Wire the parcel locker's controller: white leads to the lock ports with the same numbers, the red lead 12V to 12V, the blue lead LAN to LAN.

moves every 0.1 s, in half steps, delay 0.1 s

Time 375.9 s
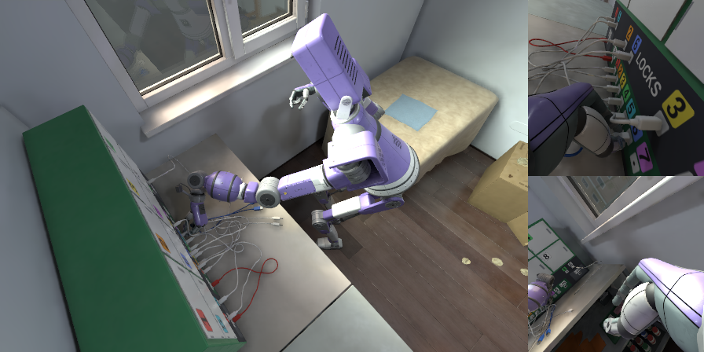C557 R526719494468536412406500534013t515527624i515566625m506544574r490541566e621732489 L407739342435564458434481573001t515465624i518443626m506456565r490458559e493710368

Lt501509500i498490499m500501508r500502507
Li498490500m500501504r500501505
Lt500503501i498492500m500500502
L501504497t500500501
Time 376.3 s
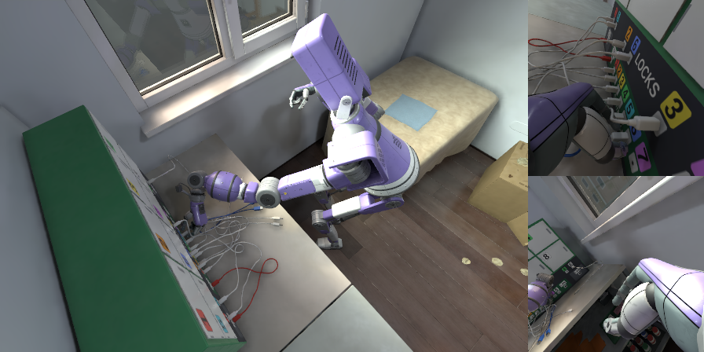C557 R526719494468536412406500534013t515527624i515566625m506544574r490541566e621732489 L406738342435563458434481573012t515473624i516437625m507457573r490460566e493710368

Lt500499500i498493500
Li498493501
R499500498 L504504498i498492501
R491496491502496499500 L510500506
R483494484502490499500 L516496514502502499500i498492501
R475490477504482498500 L515492517500512500500
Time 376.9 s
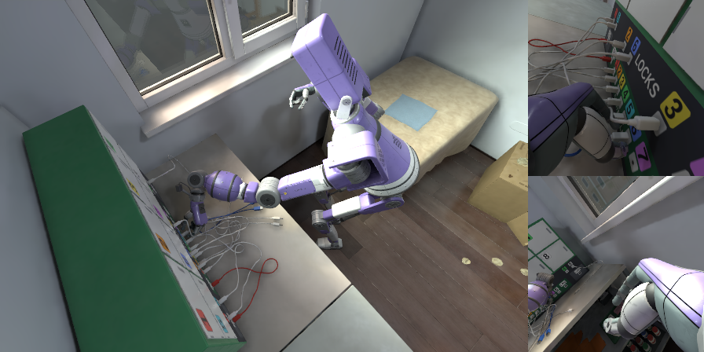C557 R526719493469536412406500533013t515527624i515566625m506544574r490541566e621732490 L407738342435564458434481573013t515473624i515433625m507456574r490460566e493710368

R468488472506474499500 L514490515500520500500i499498501
R461486464506470499500 L514490515500528500500i500503500
R455484460506466499500 L514490515499534498500i501506500
R454484458509464500500 L514492513499536498500e533534454
